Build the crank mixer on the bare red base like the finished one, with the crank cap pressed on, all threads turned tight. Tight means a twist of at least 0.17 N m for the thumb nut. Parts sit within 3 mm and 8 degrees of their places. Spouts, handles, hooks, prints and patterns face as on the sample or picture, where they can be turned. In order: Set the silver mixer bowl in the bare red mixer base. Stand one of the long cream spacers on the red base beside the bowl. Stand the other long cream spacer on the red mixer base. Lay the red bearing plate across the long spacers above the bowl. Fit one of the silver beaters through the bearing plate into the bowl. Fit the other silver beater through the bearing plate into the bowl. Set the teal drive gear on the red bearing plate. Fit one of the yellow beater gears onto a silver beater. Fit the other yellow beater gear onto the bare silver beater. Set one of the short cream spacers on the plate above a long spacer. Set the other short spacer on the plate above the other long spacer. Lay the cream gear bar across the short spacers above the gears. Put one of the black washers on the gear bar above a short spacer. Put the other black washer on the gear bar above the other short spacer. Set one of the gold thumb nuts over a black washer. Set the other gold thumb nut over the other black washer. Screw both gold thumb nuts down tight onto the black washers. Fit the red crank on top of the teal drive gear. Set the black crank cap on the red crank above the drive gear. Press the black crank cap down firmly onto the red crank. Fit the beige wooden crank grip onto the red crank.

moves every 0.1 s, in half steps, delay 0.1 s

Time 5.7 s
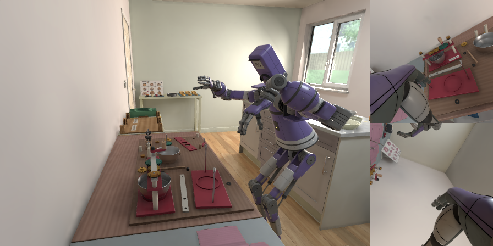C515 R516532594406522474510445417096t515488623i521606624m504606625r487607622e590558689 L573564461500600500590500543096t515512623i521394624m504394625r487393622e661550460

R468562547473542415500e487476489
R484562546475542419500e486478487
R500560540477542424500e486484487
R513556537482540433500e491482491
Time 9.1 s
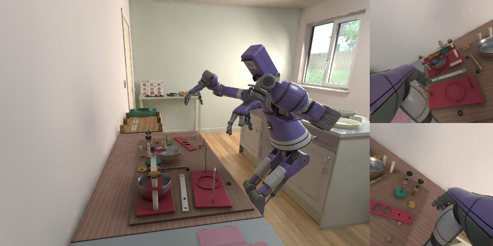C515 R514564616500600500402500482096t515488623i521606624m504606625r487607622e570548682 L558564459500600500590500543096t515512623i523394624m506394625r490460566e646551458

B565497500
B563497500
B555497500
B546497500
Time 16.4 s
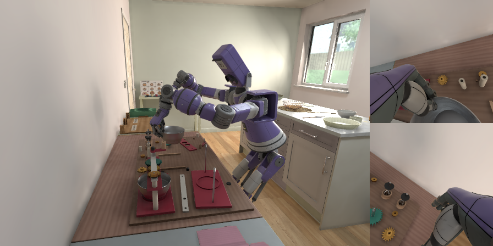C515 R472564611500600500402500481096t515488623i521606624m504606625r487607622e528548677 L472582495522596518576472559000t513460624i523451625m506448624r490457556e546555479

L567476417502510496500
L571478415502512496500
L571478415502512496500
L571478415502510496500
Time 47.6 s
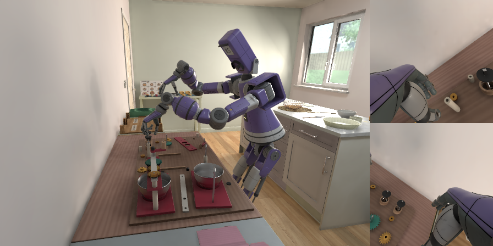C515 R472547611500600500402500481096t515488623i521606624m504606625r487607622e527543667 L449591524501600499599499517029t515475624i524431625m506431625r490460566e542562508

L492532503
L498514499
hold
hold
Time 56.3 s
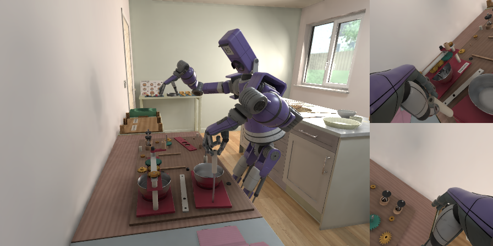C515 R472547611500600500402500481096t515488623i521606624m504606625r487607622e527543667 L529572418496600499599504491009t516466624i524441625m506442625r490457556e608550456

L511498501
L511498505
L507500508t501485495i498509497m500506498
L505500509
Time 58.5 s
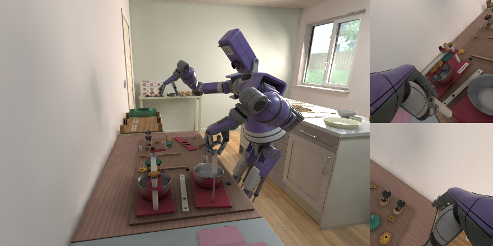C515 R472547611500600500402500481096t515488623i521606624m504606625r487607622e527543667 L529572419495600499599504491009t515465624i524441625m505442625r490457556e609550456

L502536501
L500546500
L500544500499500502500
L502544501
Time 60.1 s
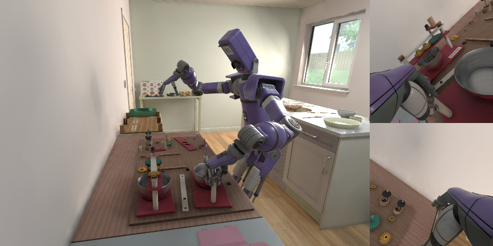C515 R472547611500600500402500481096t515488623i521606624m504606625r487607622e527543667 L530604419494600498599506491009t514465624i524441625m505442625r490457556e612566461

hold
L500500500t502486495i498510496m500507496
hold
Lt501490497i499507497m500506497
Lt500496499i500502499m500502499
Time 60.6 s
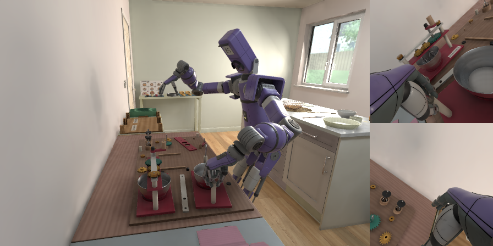C515 R472547611500600500402500481096t515488623i521606624m504606625r487607622e527543667 L530605419494600498599506491009t514465624i524442625m505442625r490457556e612566461

Lt500501500i500499500m500499500
Lt500501500i499499500m500499500
Lt500502500i499498500m500498500
Lt500502500i500498500m500498500
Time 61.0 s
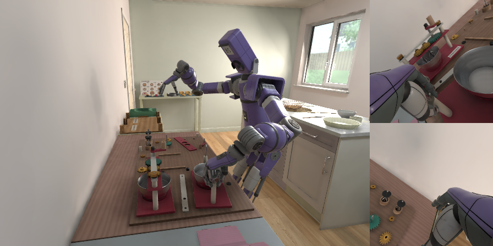C515 R472547611500600500402500481096t515488623i521606624m504606625r487607622e527543667 L530605419494600498599506491013t514467624i524439625m505440625r490457556e612566461

Lt500505500i500494500m500493500r500501502
Lt501506500i500492500m500492500r500501505
Lt501505500i500494500r500503506
Lt501503500m501498500r500502506
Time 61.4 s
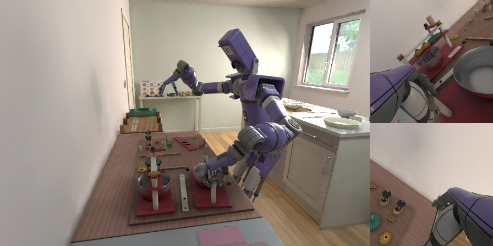C515 R472547611500600500402500481096t515488623i521606624m504606625r487607622e527543667 L530605419494600498599506491027t515473624i524431625m505432625r490459561e612566461

Lr500501505
hold
Lr500500502
hold
hold
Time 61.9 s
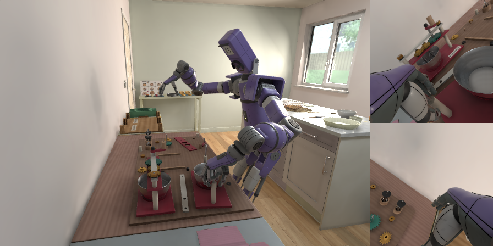C515 R472547611500600500402500481096t515488623i521606624m504606625r487607622e527543667 L530605419494600498599506491029t515474624i524431625m506431625r490460566e612566461

L500476500
L500452500
L500434500499500502500
L500432500
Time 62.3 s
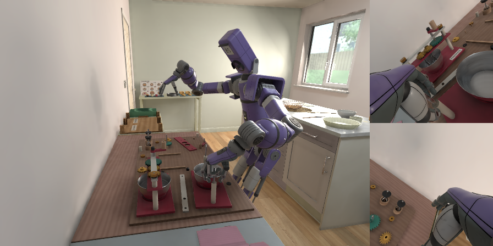C515 R472547611500600500402500481096t515488623i521606624m504606625r487607622e527543667 L530599419494600498599506491029t515474624i524431625m506431625r490460566e613564460

L500430500
L500430500
L503428504500496500500
L507430508501492498500
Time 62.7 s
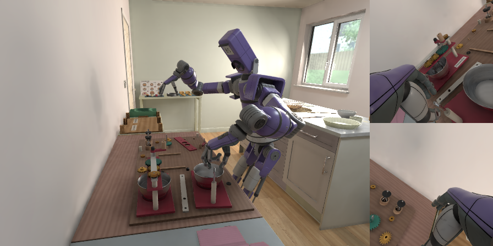C515 R472547611500600500402500481096t515488623i521606624m504606625r487607622e527543667 L530584419493600498599507491029t515474624i524431625m506431625r490460566e613558458

L514446516501480498500
L522466524504470497500
L526478528504462497500
L528478529504460497500
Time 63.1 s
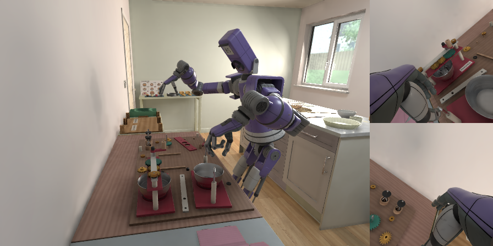C515 R472547611500600500402500481096t515488623i521606624m504606625r487607622e527543667 L534573424495600498599505511029t515474624i524431625m506431625r490460566e618557458

L527480531502460496500
L527478531502460496500
L527480531502462496500
L529480532504460497500
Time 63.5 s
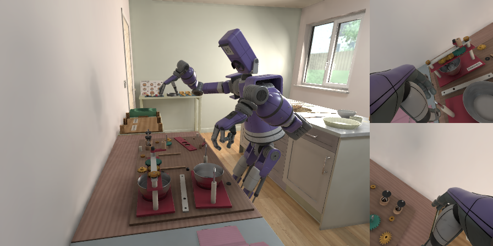C515 R472547611500600500402500481096t515488623i521606624m504606625r487607622e527543667 L540569430497600498592503538029t515474624i524431625m506431625r490460566e622561460

L527480531504460497500
L526480528502462496500
L522484524502470496500
L516488517501478498500
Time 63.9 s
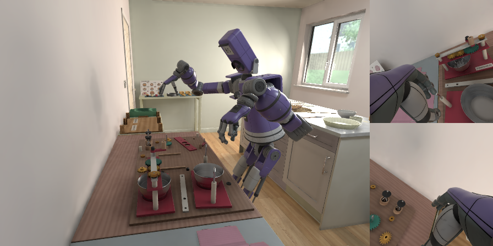C515 R472547611500600500402500481096t515488623i521606624m504606625r487607622e527543667 L545565436499600499579501561029t515474624i524431625m506431625r490460566e623562460

L507492508
L501498503
L500500500501500498500
hold
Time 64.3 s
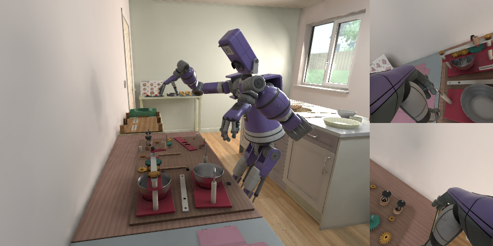C515 R472547611500600500402500481096t515488623i521606624m504606625r487607622e527543667 L546564437500600499576500565029t515474624i524431625m506431625r490460566e623562460

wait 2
Ri499500500m500493500r500498500
Ri497500500m500467494r500480501
Ri495500500m501445473r501448487
Rm502451457r502439457
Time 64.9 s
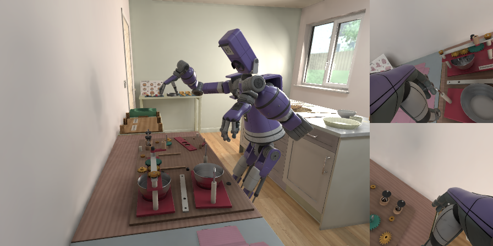C515 R472547611500600500402500481091t515488623i519606624m504582622r487592623e527543667 L546564437500600500576500565029t515474624i524431625m506431625r490460566e623562460

Ri497500500m502474462r502461448
Rm501493480r502488463
Rm500498493r501498488
Rm500500495r500500495
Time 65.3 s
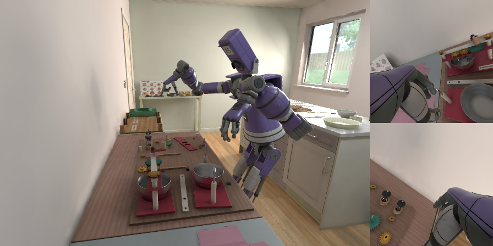C515 R472547611500600500402500481071t515488623i515605624m506544579r490540570e527543667 L546564437500600500576500565029t515474624i524431625m506431625r490460566e623562460

R500504500t500502501i500493502
R506526496498496504500t500508501i500488501
R512554495497490505500t500512501i500485501
R517584493496486509500t500513501i500489500
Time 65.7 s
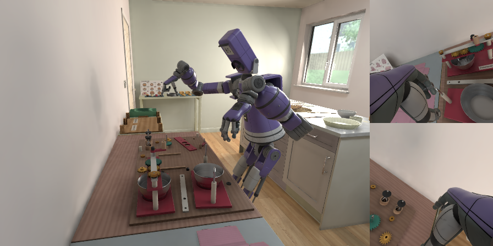C515 R473550610498600500402498480062t515492624i515595626m506544575r490540566e530547670 L546564437500600500576500565029t515474624i524431625m506431625r490460566e623562460

R521600490497482512500i500489500
R523608489496480513500i500488500
R523608489494480513500t500503498i500489500
R521612488494482513500t500508499i500488500
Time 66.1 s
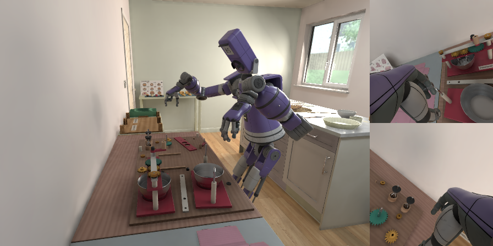C515 R476568608492600497405491469044t515504625i515581626m506544575r490540566e537556676 L546564437500600500576500565029t515474624i524431625m506431625r490460566e623562460

R521614488494482513500t500511500i500489500
R523612489496480513500t500512500i500494500e556532532
R523608489496480513500t500511500i500497500e552526526
R521606488494482513500t500510500e546528516
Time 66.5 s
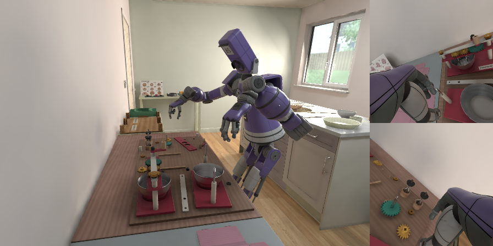C515 R481593606482598491413480456025t515516624i515569626m506544575r490540566e551566685 L546564437500600500576500565029t515474624i524431625m506431625r490460566e623562460

R515596492495486511500t500502500i500495499
R510582494497490505500t501514497i502482495m500500497r500500498
R504558497t500503500i499500500m500500499r500500499
R501530498t500510498i501495498
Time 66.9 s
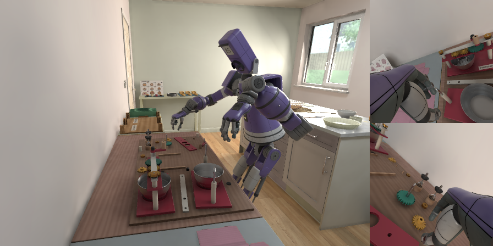C515 R484611604478597486418474449008t516528623i516557623m506544573r490540565e557571685 L546564437500600500576500565029t515474624i524431625m506431625r490460566e623562460

Rt499497501i499510502m500500502r500500501
R500500500
Ri499507502
R499504502
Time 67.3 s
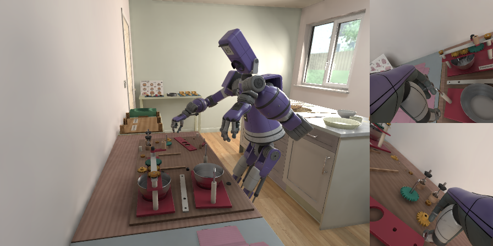C515 R484614604478597486418474449013t515527624i515566625m506544575r490540566e558572685 L546564437500600500576500565029t515474624i524431625m506431625r490460566e623562460

R497518501
R497536501500502500500
R498540499
R500534500
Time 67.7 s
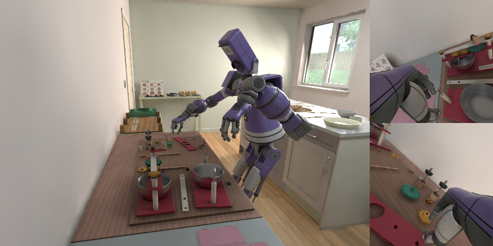C515 R483618604478597486418474449014t515526624i515567626m506544575r490540566e558573684 L546564437500600500576500565029t515474624i524431625m506431625r490460566e623562460

R500526500
R500522500
R500514500
R499510502
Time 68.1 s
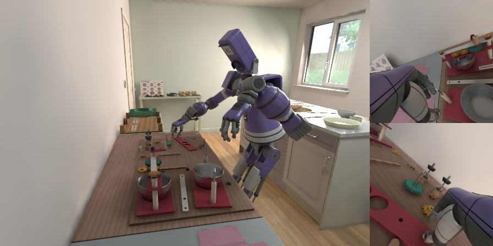C515 R483623604477596486418474449013t515528624i515567626m506544575r490540566e559576683 L546564437500600500576500565029t515474624i524431625m506431625r490460566e623562460

R488508510
R476508517t500495502
R469508523t500494502
R466508523t499493502
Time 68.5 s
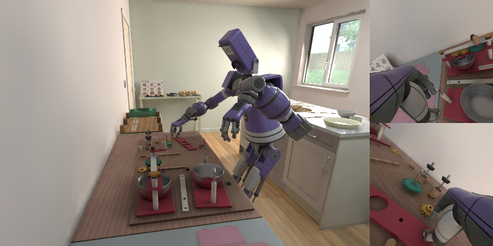C515 R480623606477596486418474449010t516531624i515567626m506544575r490540566e558575683 L546564437500600500576500565029t515474624i524431625m506431625r490460566e623562460

R466508523t499492502
R468508524t499491502
R469508527t499491502
R470510530t498491501
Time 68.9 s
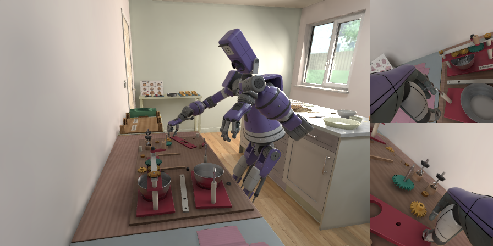C515 R473623610478596486418474449011t516529624i515567626m506544575r490540566e555572683 L546564437500600500576500565029t515474624i524431625m506431625r490460566e623562460

R476510531t498491501
R485512531t498491501
R490512524t498491501
R497508512
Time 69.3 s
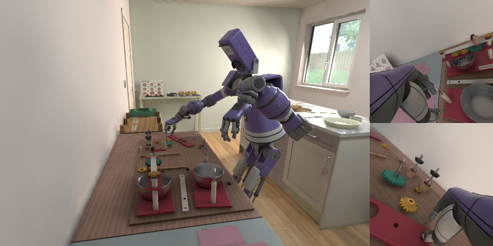C515 R469623615478597486418474449014t516527624i515567626m506544575r490540566e554570684 L546564437500600500576500565029t515474624i524431625m506431625r490460566e623562460

R501494503
R502480501t499494500i499502500
R503478504502500496500t500489500i500508500
R502478505503500495500t501490499i500513500
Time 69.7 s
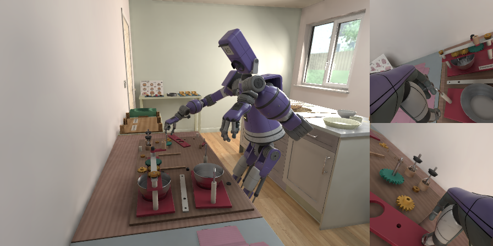C515 R469622616478597487418474449023t513518625i515568626m506544575r490540566e554569685 L546564437500600500576500565029t515474624i524431625m506431625r490460566e623562460

R502484505505500489500t502490499i500517500
R505488504507500486500
R505490504510500485500
R505492507509500487500
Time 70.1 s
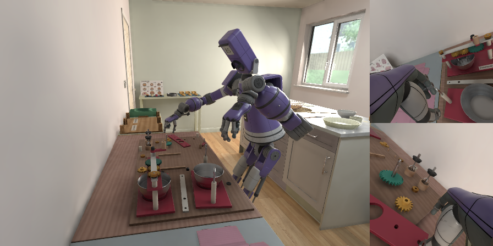C515 R470618617486599491416483448043t515507624i515586626m506544575r490540566e552566685 L546564437500600500576500565029t515474624i524431625m506431625r490460566e623562460

R504492506509500487500
R505494507510500485500
R505494504507500486500
R504494506506500487500e486486497
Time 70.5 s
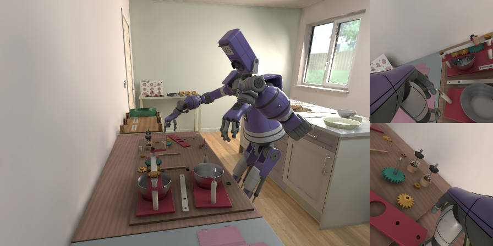C515 R472617619496600497415495448044t515506624i515587626m506544575r490540566e549564683 L546564437500600500576500565029t515474624i524431625m506431625r490460566e623562460

hold
hold
hold
hold
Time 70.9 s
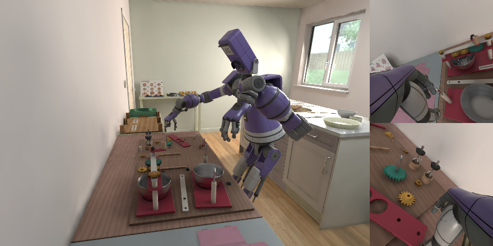C515 R472616620500600499415499448044t515506624i515587626m506544575r490540566e548563683 L546564437500600500576500565029t515474624i524431625m506431625r490460566e623562460

hold
R500500496 B500500499
R500500491500498500500 B500499497
R498500486 B500498495
R497500483500496500500 B501498493
R497502479 L499500502 B501498491
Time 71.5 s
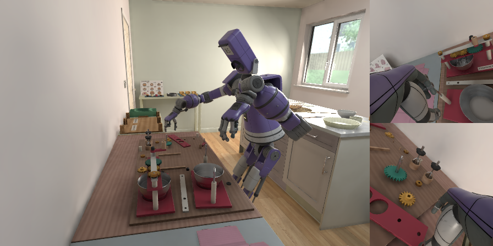C515 R472616619500600499415499447044t515506624i515587626m506544575r490540566e548564683 L544564439500600500577500564029t515474624i524431625m506431625r490460566e622562461

R496500471500496500500 B501497489
R496500467500494500500 B501496487
R497500465500494500500 B501496486
R498502459500494500500 B501495484
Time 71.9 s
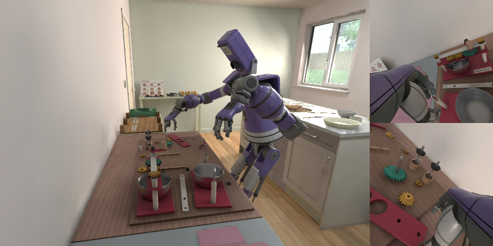C515 R472616619500600499415499447044t515506624i515587626m506544575r490540566e548565683 L538564442500600500579500561029t515474624i524431625m506431625r490460566e617562462

R496500454500492500500 B501495482
R495500451500492500500 B502494481
R494500448500492500500 B502494480
R494500444500492500500 B502493478
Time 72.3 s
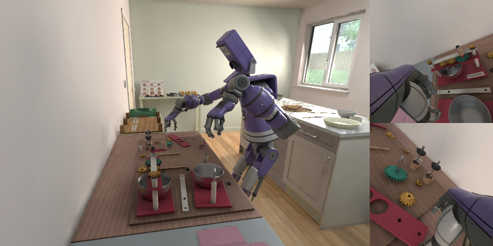C515 R472616619500600499415500447044t515506624i515587626m506544575r490540566e548568683 L530564449500600500582500557029t515474624i524431625m506431625r490460566e609562464

R495500442500490500500 B502493477
R496500440500490500500 B502493476
R493500437500490500500 B502493475
R494500435500490500500 B502493475
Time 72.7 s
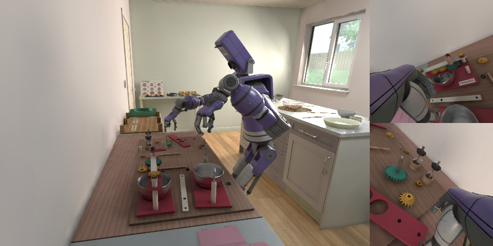C515 R472616619500600499415500447044t515506624i515587626m506544575r490540566e548570683 L520564457500600500586500551029t515474624i524431625m506431625r490460566e600562467

R495500437500490500500 B502493475
R495500437500490500500 B502492475
R494500435500490500500e472500462 B502492474
R494502435500490500500 B502492475
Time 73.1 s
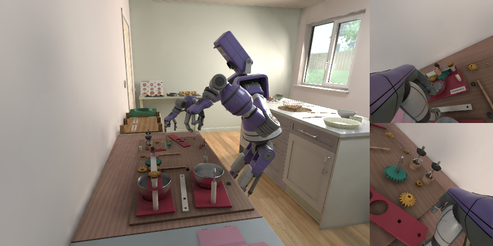C515 R472616619500600500415500447044t515506624i515587626m506544575r490540566e548572682 L510564467500600499589500545029t515474624i524431625m506431625r490460566e590562471

R493500437499490502500 B502493475
R496500436500490500500 B502493475
R496498440500490500500 B502493476
R496500440500490500500 B502493476
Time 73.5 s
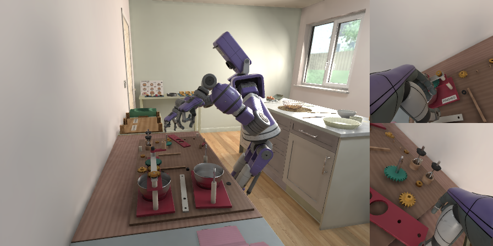C515 R472616618500600500415500447044t515506624i515587626m506544575r490540566e548572681 L501564478500600500592500538029t515474624i524431625m506431625r490460566e581562476

R494502444500490500500 B502493477
R494500448500492500500 B501494479
R496498449500492500500 B501494480
R497500452500492500500 B501494481
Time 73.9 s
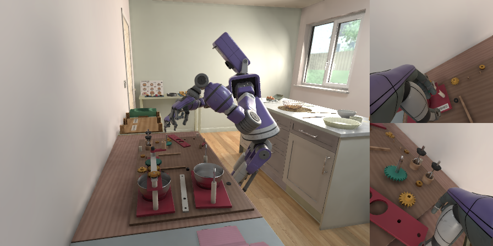C515 R472616619500600500415500447044t515506624i515587626m506544575r490540566e549573681 L493564487500600499595500532029t515474624i524431625m506431625r490460566e574562480

R497500456499492502500 B502495483
R496500462499494502500 B502495485
R495500464500496500500 B501496486
R495500469500496500500 B501496488
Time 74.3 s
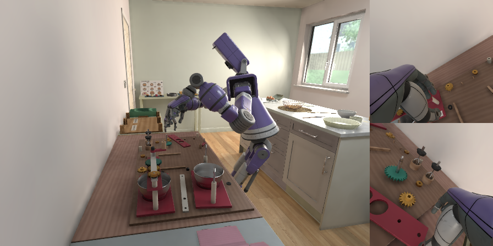C515 R472616619500600499415500447044t515506624i515587626m506544575r490540566e550573680 L488564495500600499596500528029t515474624i524431625m506431625r490460566e568562484

R499500475500496500500 B501497489
R500500478500496500500 B501498491
R498500486 B500498494
R499500488500498500500 B500499496
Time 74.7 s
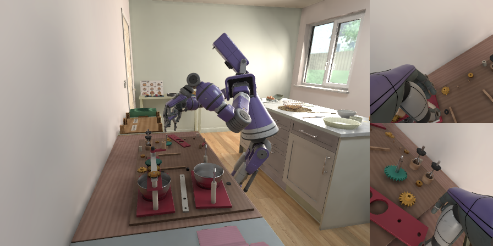C515 R472616619500600500415500447044t515506624i515587626m506544575r490540566e550573679 L485564499500600500597500525029t515474624i524431625m506431625r490460566e565562486

hold
R499500497
R498500499
hold
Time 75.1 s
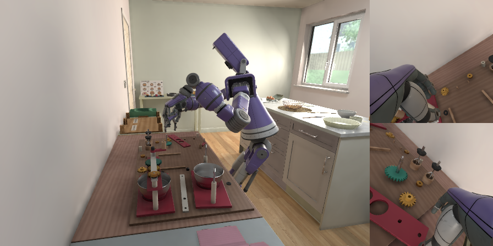C515 R472616618500600499415500447044t515506624i515587626m506544575r490540566e550573679 L485564500500600500597500525029t515474624i524431625m506431625r490460566e565562487

hold
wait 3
L499502502500502500500
L498510508500506496500
L497518516501512494500e493506505
